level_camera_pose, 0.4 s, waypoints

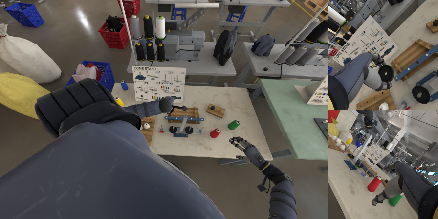R 418 722 144, -34 80 49, -42 -60 68, 96, tips 15 -12 123, 21 106 124, 4 106 125, -13 107 122, -28 104 102. L 36 687 404, 0 100 0, -19 0 -98, 53, tips 15 -9 124, 24 -77 125, 6 -77 125, -10 -42 56, -22 -42 51. Base. Head 44 60. Camera 889, 0 87 50, 100 0 0
R605680286466580549458440568096t500500500i500500500m500500500r500500500l500500500 L509672351500600500481500402053t500500500i500500500m500500500r500500500l500500500 B500500500 E500500

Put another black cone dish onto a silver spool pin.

L534669348500600500465500406039t501487499i499506499m500506499r500499499l501501501 E499500
